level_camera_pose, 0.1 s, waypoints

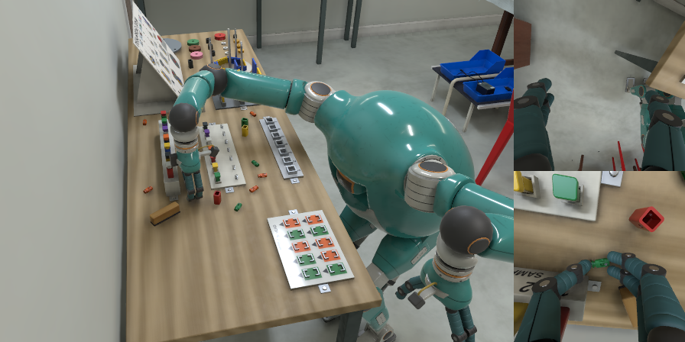R -183 821 965, -1 100 0, 40 0 -92, 22, tips 0 -20 145, 12 19 146, -12 19 147. L 310 725 487, 1 100 0, -49 0 87, 126, tips 0 75 145, 12 -74 147, -12 -74 147. Base. Camera 1640, 0 61 79, 100 0 0
R454705491499600500540500408022t500500500i500500500m500500500 L577681372501600500451500587126t500500500i500500500m500500500 B500500500

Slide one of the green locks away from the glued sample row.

R457705486499600499540500408018t500502499i500498499m500498499 L577681372500600500451500587126
